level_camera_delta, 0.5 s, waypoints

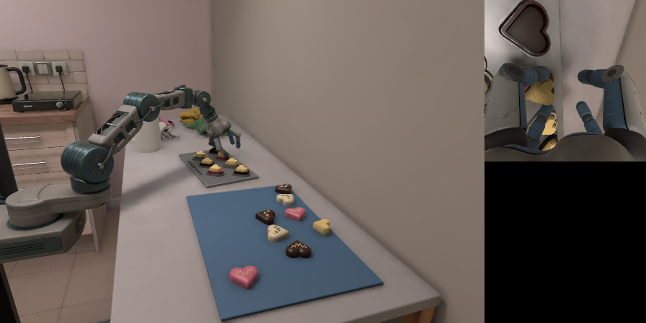R -53 453 1380, 45 87 21, 85 -36 -38, 71, tips 0 -48 157, 42 0 157, 0 42 157, -48 0 158. Base. Camera 517, 0 35 94, 100 -1 0

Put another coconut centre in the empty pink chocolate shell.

R501499501500500500517t500491500i512500501m500510501r492500500 B500500500
